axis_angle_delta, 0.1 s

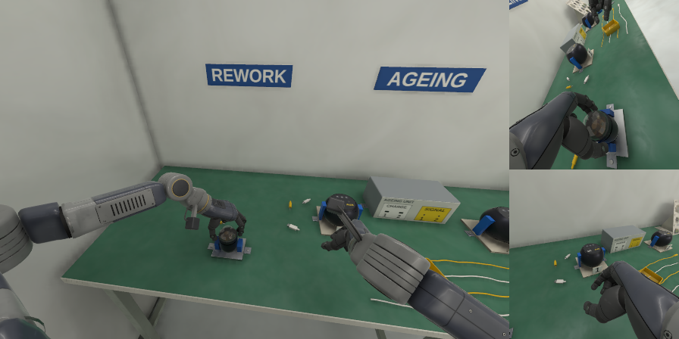R 472 -125 940, 34 41 -85, 77 -64 0, 14, tips 15 26 125, 15 67 125, 6 43 75, -10 40 67, -22 39 60. L 515 164 855, -1 0 -100, -47 88 1, 62, tips 15 -8 125, 24 -85 126, 6 -85 126, -10 -40 66, -22 -39 59. Base. Camera 121 15 1374, 82 13 -56, 16 -99 0

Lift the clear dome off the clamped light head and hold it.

right position: 0.0 0.0 0.0; gripper: 1.4; thumb: 0.0 0.0 0.0; index: 0.0 0.1 0.0; middle: 0.0 0.0 0.0; little: 0.1 0.0 0.0
left position: 0.0 -0.1 0.0; rotation: 0.00 0.00 -1.00 22.5; gripper: 6.2; thumb: 0.0 0.0 0.0; index: 0.0 -0.1 0.0; middle: 0.0 0.0 0.0; ring: 0.0 0.0 0.0; little: 0.0 0.0 0.0
base: 0.0 0.0 0.0
